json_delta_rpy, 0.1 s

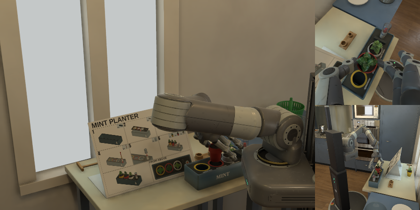R 224 -357 148, -30 -49 -82, -85 53 -1, 50, tips 0 -39 175, 30 94 177, 0 35 177, -30 95 176. Base. Camera 407 1479 1060, 2 -93 -37, -100 -2 -1

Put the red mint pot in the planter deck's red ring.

{"arm": {"position": {"x": -0.4, "y": 0.5, "z": -8.4}, "grip": 0.23}}
